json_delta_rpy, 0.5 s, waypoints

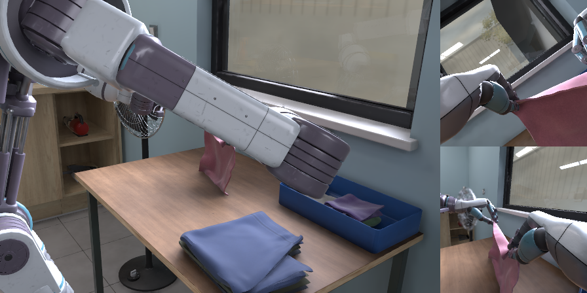R 622 77 209, 2 66 -75, 73 51 46, 0, tips 20 45 154, 31 62 155, 6 63 154. L 667 292 233, 71 -7 -70, -69 14 -71, 0, tips 21 -47 155, 30 -64 155, 5 -62 155. Base. Camera -205 -988 619, 56 77 -31, 81 -59 2

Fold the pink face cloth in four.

{"right": {"position": {"x": 36.3, "y": -8.1, "z": -32.7}, "rotation": {"roll": -0.1, "pitch": 0.0, "yaw": -0.6}, "thumb": {"thumb_x": 3.0, "thumb_y": 14.7, "thumb_z": -4.4}, "index": {"index_x": -1.1, "index_y": -9.2, "index_z": -3.5}, "middle": {"middle_x": -0.1, "middle_y": -3.3, "middle_z": -1.9}}, "left": {"position": {"x": 39.8, "y": -8.6, "z": -33.4}, "rotation": {"roll": 0.4, "pitch": 0.6, "yaw": 0.1}, "thumb": {"thumb_x": 1.8, "thumb_y": -18.5, "thumb_z": -5.6}, "index": {"index_x": -0.2, "index_y": 8.7, "index_z": -3.4}, "middle": {"middle_x": 1.1, "middle_y": 4.7, "middle_z": -2.3}}, "base": {"forward": 0.3, "left": 0.3, "turn_left": 0.0}}
